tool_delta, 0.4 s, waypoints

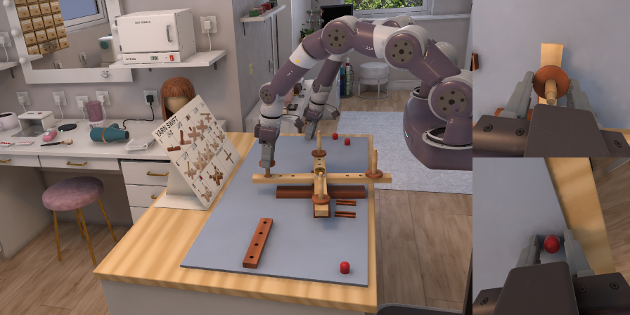R 257 678 1750, -22 97 11, 43 -1 90, 37. L 52 570 1275, -13 99 3, 26 0 96, 50. Base. Camera 703, -3 40 92, 100 8 0

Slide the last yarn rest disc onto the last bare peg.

R500500500 L495500536500501500490 B500500500
